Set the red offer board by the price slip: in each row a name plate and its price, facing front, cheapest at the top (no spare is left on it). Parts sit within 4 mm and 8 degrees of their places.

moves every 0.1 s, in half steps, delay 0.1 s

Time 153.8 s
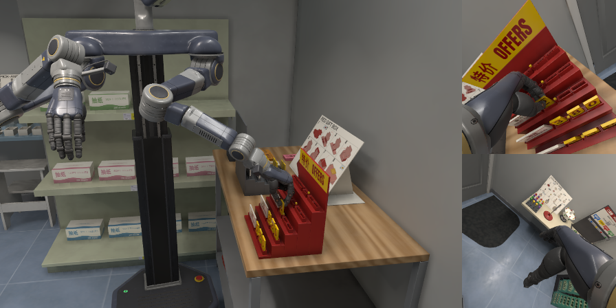C521 R409572454500600500526500403096t515488623i521606624m504606625r487607622l472604602e337560499 L543643515511599503401511488001t515462624i523446625m506446625r490457556l478458551e442562525

hold
Lt501491497i500504499m500503499
L500498502t500497499i500501499m500501499
Lt500501500i500499500m500499500
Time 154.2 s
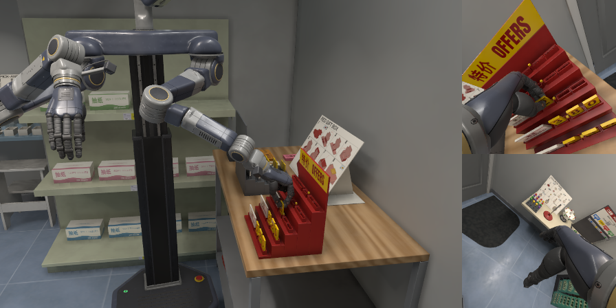C521 R409572454500600500526500403096t515488623i521606624m504606625r487607622l472604602e337560499 L543643515511599503401511488001t515462624i524446625m506446625r490457556l478458551e442563525

L500496502t500502500i499498500m500498500
Lt500503500i500497500m500497500
L500494504t500504500i500496500m500496500
L499484508t500503500r500501502l500501501
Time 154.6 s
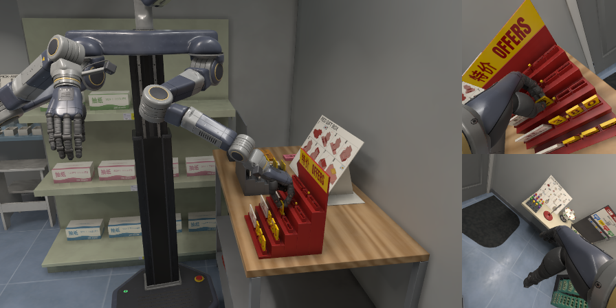C521 R409572454500600500526500403096t515488623i521606624m504606625r487607622l472604602e337560499 L543643515511599503401511488006t515464624i523443625m507443625r490457556l478458551e442562525

L497472512500500504500m500497500r500501504l501502504
L497468528503498508500i500499500l500501503
L495468551505494514500r500501506l501502505e520436480
L491470575508492521500r500501505l500500503
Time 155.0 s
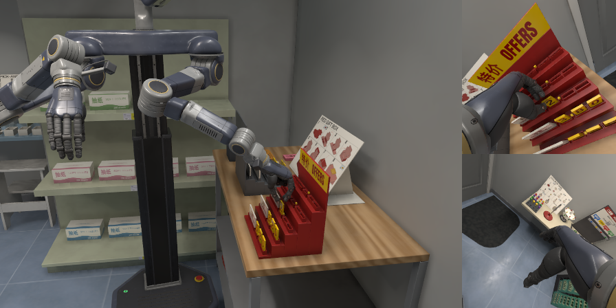C521 R409572454500600500526500403096t515488623i521606624m504606625r487607622l472604602e337560499 L542638518508600504401509488012t515467624i523440625m507440625r490458560l478459554e442556524

L490472591508494525500r500501505l500500503
L491478601507494528500r500500502l500500502e578416477
L492480605507494530500r500500501e591426482
L490486609507494530500e597442487
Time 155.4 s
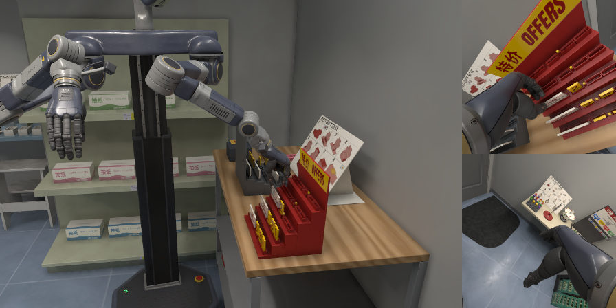C521 R409572454500600500526500403096t515488623i521606624m504606625r487607622l472604602e337560499 L539632536490599509402492482012t515467624i523440625m507439625r490460565l478460558e454537518

L492494611505496528500l501500501
L498502613502498526500
L505504614500500522500l501501501
L513506613500500518500e617530505
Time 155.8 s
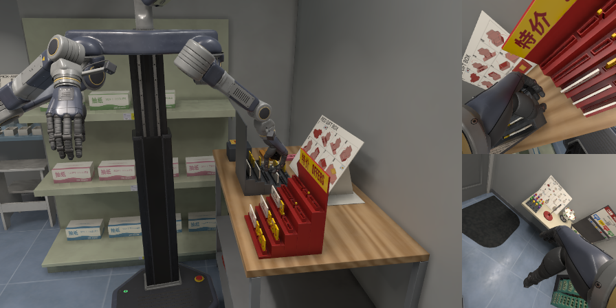C521 R409572454500600500526500403096t515488623i521606624m504606625r487607622l472604602e337560499 L537630560470595512406473478012t515467624i523440625m507439625r490460566l479460559e477529516

L520508611499500514500e622538517
L524510610497502510500e623548529
L526510610497502506500e620546541
L524510610496502504500e613548552
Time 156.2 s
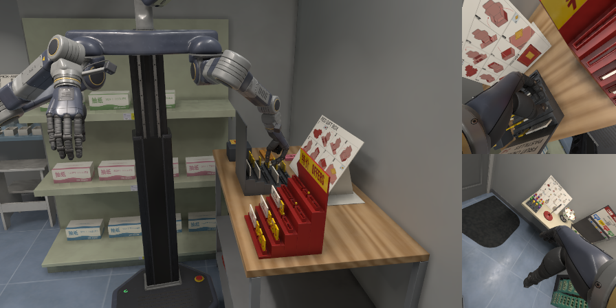C521 R409572454500600500526500403096t515488623i521606624m504606625r487607622l472604602e337560499 L541632584459591510410462479012t515467624i523440625m507439625r490460566l479461560e504537519

L522510608496502502500e606548564
Re504500498 L520512609496502498500e600544577
L518514609496502496500e590540586
L516516609495502492500e581538595
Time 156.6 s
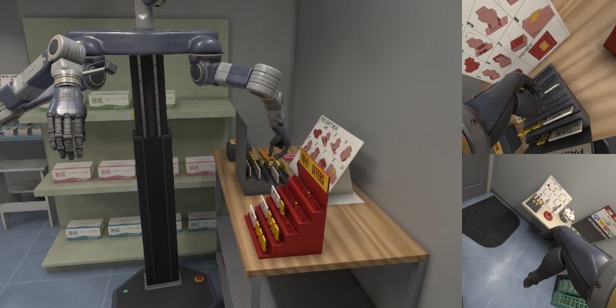C521 R409572454500600500526500403096t515488623i521606624m504606625r487607622l472604602e337560499 L546635607458590508410460481012t515467624i523440625m507439625r490460566l479461560e528547534

L514520609493502489500e572540606
L510526608493502485500e561542613
L510530606492500481500e547542618
L509534598492500479500e535536615
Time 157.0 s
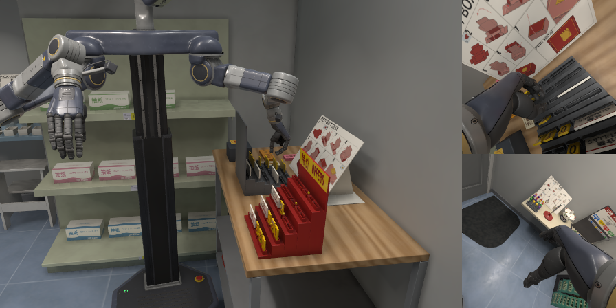C521 R409572454500600500526500403096t515488623i521606624m504606625r487607622l472604602e337560499 L550640633466594503407467485012t515467624i523440625m507439625r490460566l479461560e547558564

L506534588494500476500e520534611
L502534570494498480500e508532590
L503530550497498484500e502522566
L501526528
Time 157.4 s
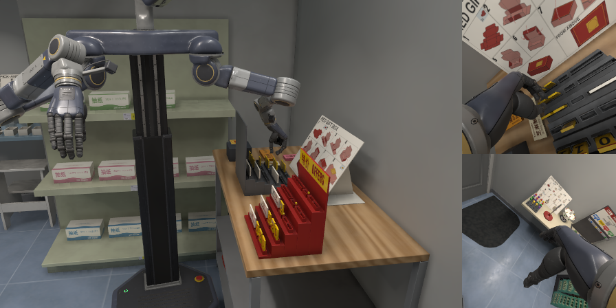C521 R409572454500600500526500403096t515488623i521606624m504606625r487607622l472604602e337560499 L552648651480598498403480486012t515467624i523440625m507439625r490460566l479461560e550565585

L499520510500500496500
L500512502
L498504502
hold
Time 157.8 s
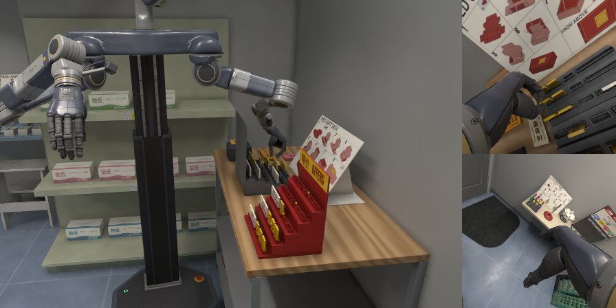C521 R409572454500600500526500403096t515488623i521606624m504606625r487607622l472604602e337560499 L553652653483599498402483486012t515467624i523440625m507439625r490460566l479461560e549567587

hold
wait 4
L498500500
L496500500
hold
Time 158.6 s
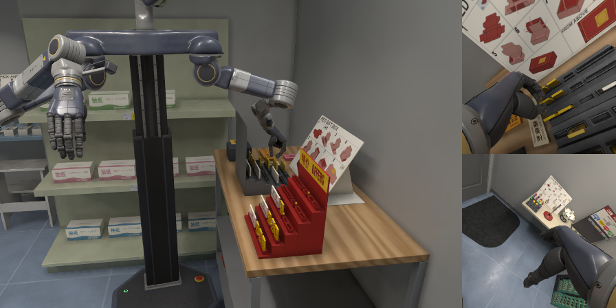C521 R409572454500600500526500403096t515488623i521606624m504606625r487607622l472604602e337560499 L553652653483599498402483486012t515467624i523440625m507439625r490460566l479461560e549567587

hold
hold
L498510502
L498522502
L498528502
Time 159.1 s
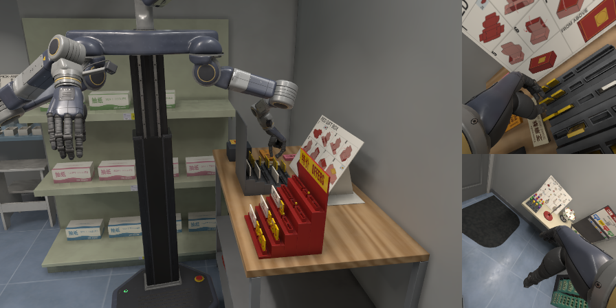C521 R409572454500600500526500403096t515488623i521606624m504606625r487607622l472604602e337560499 L552653653483599498402483486012t515467624i523440625m507439625r490460566l479461560e549567587

L498526502
L498516502
hold
hold
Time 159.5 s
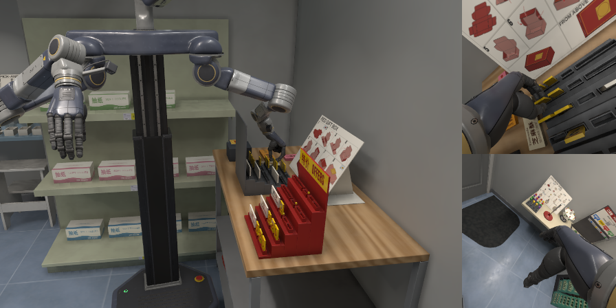C521 R409572454500600500526500403096t515488623i521606624m504606625r487607622l472604602e337560499 L552658653483599498402483486012t515467624i523440625m507439625r490460566l479461560e548571588

hold
Lt500495500i500504500m500504500
hold
Lt500495500i500505500m500505500
Lt500495500i500505500m500505500
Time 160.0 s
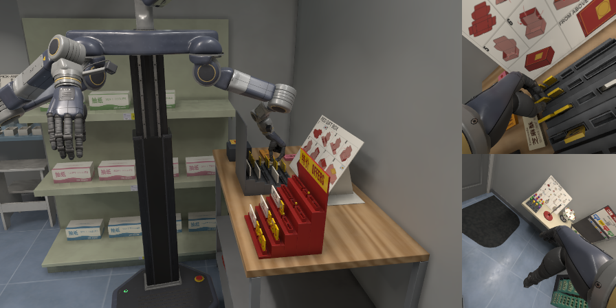C521 R409572454500600500526500403096t515488623i521606624m504606625r487607622l472604602e337560499 L552658653483599498402483486004t515463625i524444625m507443625r490460566l479461560e548571588

Lt499500500i500505500m500505500
Lt500496498i500501499m500501499
Lt501491496i499502498m499501498r500500499l500499498
Lt501486495i499503498m499502498r500500497l500500497
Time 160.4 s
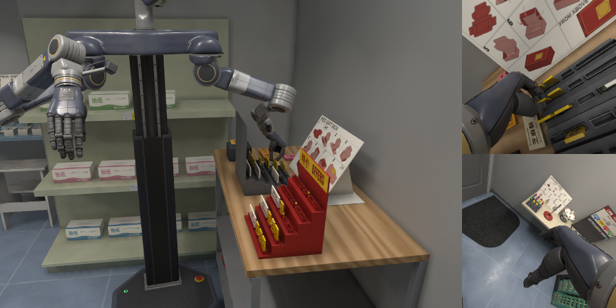C521 R409572454500600500526500403096t515488623i521606624m504606625r487607622l472604602e337560499 L552658653483599498402483486003t515463625i524445625m507445625r490460566l479461560e548571588

Li499505498m499504498
Lt501490497m500505498r500500497l501500497
L500490502i498506498r500500497e504488500
L502472502500502500500l501499498e506482497
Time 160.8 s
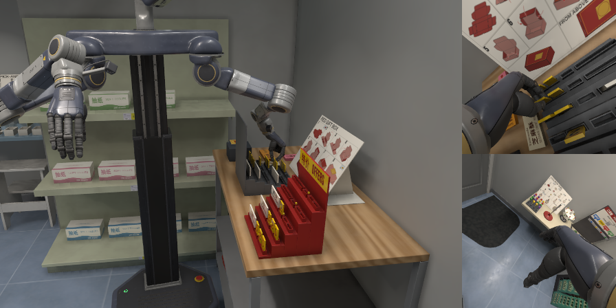C521 R409572454500600500526500403096t515488623i521606624m504606625r487607622l472604602e337560499 L552658653483599498402483486001t515461624i524444625m506444625r490460562l479461556e548571588

L500454496502512502500r500500497l500500498e507478485
L497440484504524504500e506476475
L493434470506536503500r500499497l500500498e505476463
L490434455507548505500e500482454
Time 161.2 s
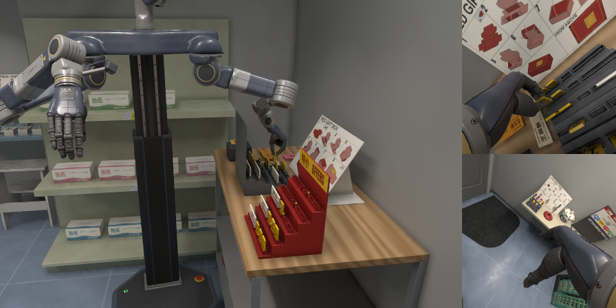C521 R409572454500600500526500403096t515488623i521606624m504606625r487607622l472604602e337560499 L552647651481598503402482498001t515460624i523445625m506444625r490460559l479461553e549566585

L486442437505552506500e495488442
L485452423503554506500r500499499l500499499e490490433
L486462411503556506500e483492421
L485468403501556506500e474496414
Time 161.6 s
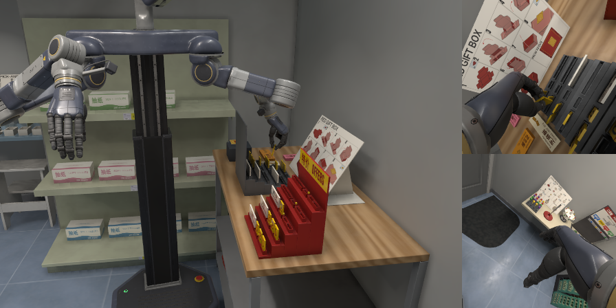C521 R409572454500600500526500403096t515488623i521606624m504606625r487607622l472604602e337560499 L550635636481597515409477535001t515460624i523445625m506444625r490459557l479460552e548563572

L482474397499554506500r499499499l500499499e465496409
L480478393498554504500e455496406
L480482391498556504500e445494403
L478484392498556504500e435492404
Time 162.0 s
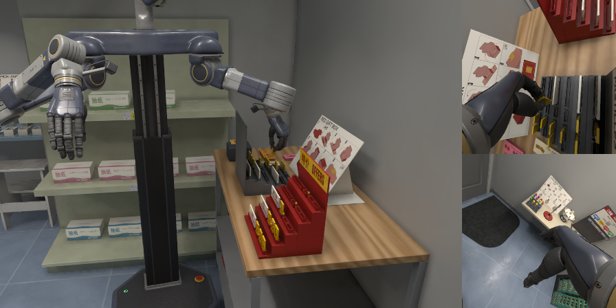C521 R409572454500600500526500403096t515488623i521606624m504606625r487607622l472604602e337560499 L547630614486596523432474568001t515460624i523445625m506444625r490458556l478459551e541562553

L476484392498556504500e423494407
L474486392498554504500e413490412
L474488392498554504500e406486420
L474488394498554504500e399484429
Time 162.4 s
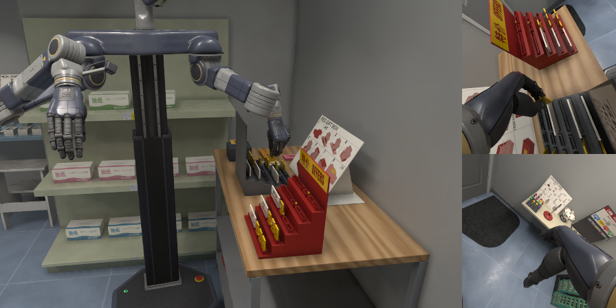C521 R409572454500600500526500403096t515488623i521606624m504606625r487607622l472604602e337560499 L542627589493596527466472590001t515460624i523445625m506444625r490458556l478458551e524560533

L478488394498554502500e396482441
L480490393498554502500e397480453
L484492395498556502500e400484463
L488490395498556502500e409484474
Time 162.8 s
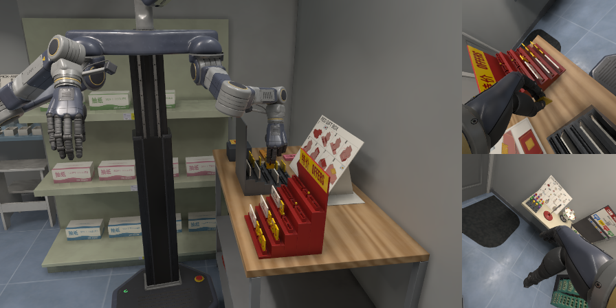C521 R409572454500600500526500403096t515488623i521606624m504606625r487607622l472604602e337560499 L538625566503596528507472596001t515460624i523445625m506444625r490458556l478458551e502557519

L494492392498554504500
L500494392498554504500
L504494393496554502500e453492494
L508496395496554502500e472490497
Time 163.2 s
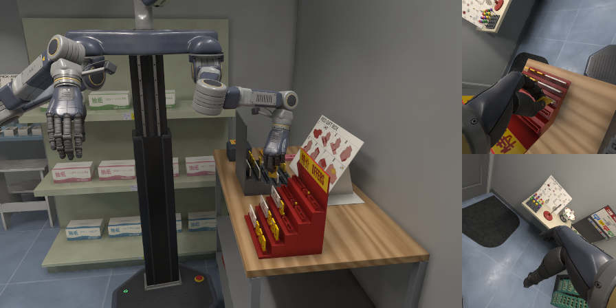C521 R409572454500600500526500403096t515488623i521606624m504606625r487607622l472604602e337560499 L537623541512596524546473585001t515460624i523445625m506444625r490458556l478458551e484555515

L512498396498554502500e488496499
L513502400498554502500e498504500
L514506408496554502500e512506501
L515514418494554505500e526512504
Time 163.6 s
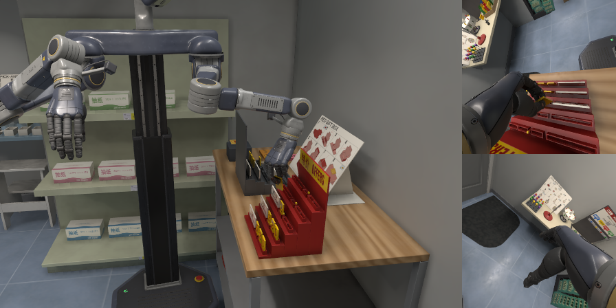C521 R409572454500600500526500403096t515488623i521606624m504606625r487607622l472604602e337560499 L540624516519597515580476555001t515460624i523445625m506444625r490458556l478458551e481554515

L514524432495552507500e537514505
L511534451495548507500t500491497m499505497r500499500
L507540471495540507500
L505542486495532507500
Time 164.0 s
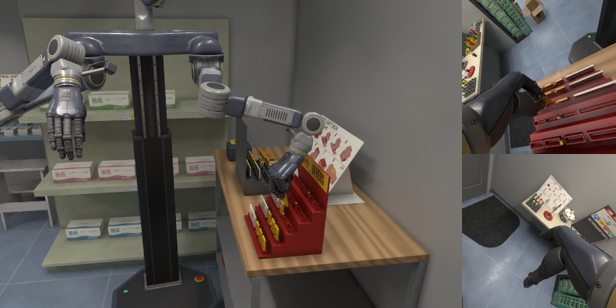C521 R409572454500600500526500403096t515488623i521606624m504606625r487607622l472604602e337560499 L542629504518598507594481527001t515460624i523445625m506445625r490457556l478458551e487557515

L502538496495520507500
L500528500
L500518502500502500500
L498508502
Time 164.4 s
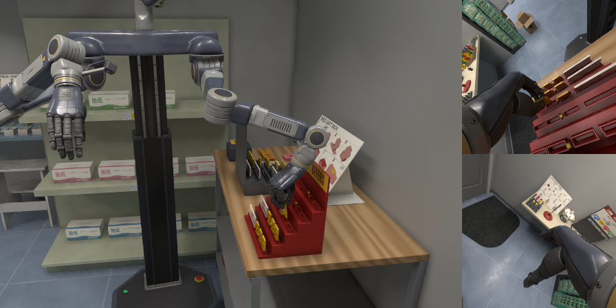C521 R409572454500600500526500403096t515488623i521606624m504606625r487607622l472604602e337560499 L543637502515599502598485515001t515460624i523445625m506445625r490457556l478458551e492562517

L498502502
L498500502498500500500
hold
hold
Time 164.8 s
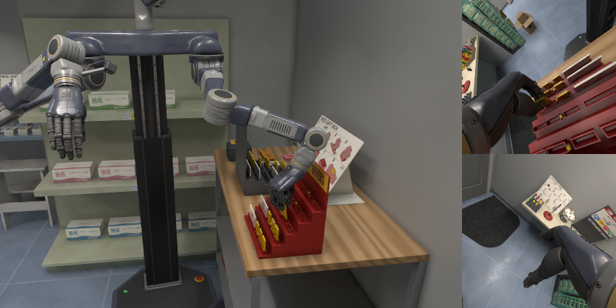C521 R409572454500600500526500403096t515488623i521606624m504606625r487607622l472604602e337560499 L543638502515599502598485515001t515460624i523445625m506445625r490457556l478458551e492563517

hold
L500498502
L500498504
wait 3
L502502504504502502500
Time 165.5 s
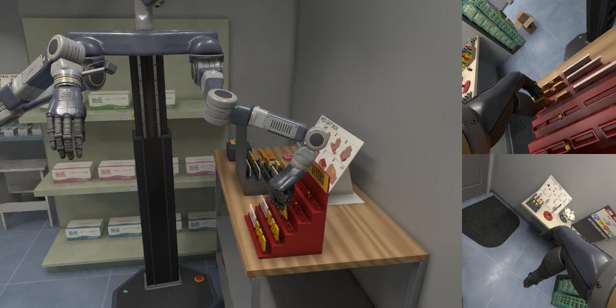C521 R409572454500600500526500403096t515488623i521606624m504606625r487607622l472604602e337560499 L543638503515599502598485515001t515460624i523445625m506445625r490457556l478458551e492563518

L505506506508502503500
L502512504
L500516504
L502512504
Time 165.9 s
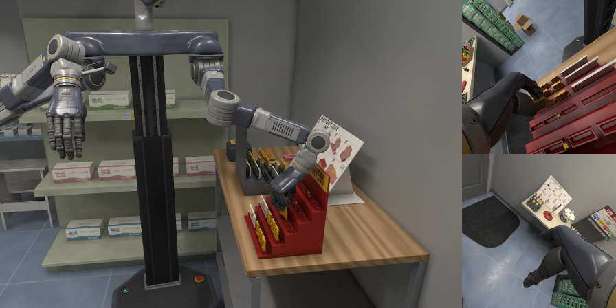C521 R409572454500600500526500403096t515488623i521606624m504606625r487607622l472604602e337560499 L543639503514599506598486513001t515460624i523445625m506445624r490457556l478458551e494564518

L506506503
L506504501
L504506502
L502508504
